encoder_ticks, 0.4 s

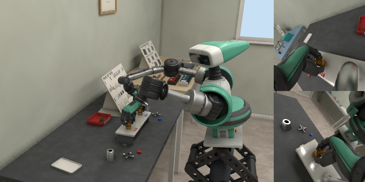R joints 108 15 -107 67 118 -115 -156, 491 -105 107, 0 0 -100, -89 -45 0, 25, tips 15 27 124, 24 66 126, 6 68 126, -10 40 66, -21 39 59. L joints 123 28 -115 112 75 -92 129, 490 104 108, 0 0 -100, -68 -73 0, 26, tips 15 -27 124, 24 -67 125, 6 -68 125, -10 -40 66, -22 -39 59. Torso joints 216. Base. Camera -2 1510 812, 29 -90 -33, -95 -31 2
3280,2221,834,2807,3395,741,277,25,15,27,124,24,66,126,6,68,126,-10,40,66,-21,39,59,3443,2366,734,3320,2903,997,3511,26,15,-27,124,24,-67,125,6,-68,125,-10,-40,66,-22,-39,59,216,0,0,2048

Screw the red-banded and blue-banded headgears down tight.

3263,2285,855,2795,3518,830,568,5,18,60,111,21,48,119,5,50,118,-10,40,62,-20,39,56,3470,2499,707,3434,2774,1189,3217,6,20,-66,106,21,-47,118,5,-48,117,-10,-40,63,-21,-39,56,215,0,0,2048
